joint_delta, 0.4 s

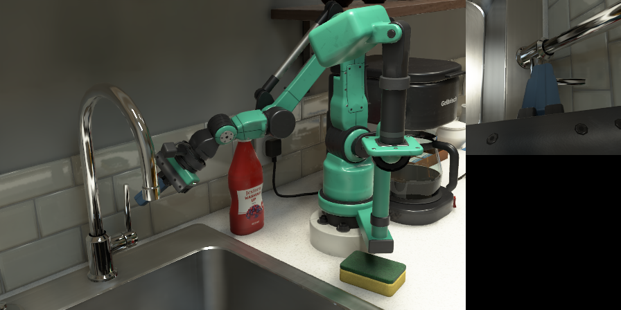R joints -26 2 135 -21 42 147, 362 126 1060, 77 10 -63, 61 -42 68, 0. Camera 145 978 1412, 7 -95 -31, -100 -6 -4

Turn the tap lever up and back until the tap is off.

R372252344377577685540
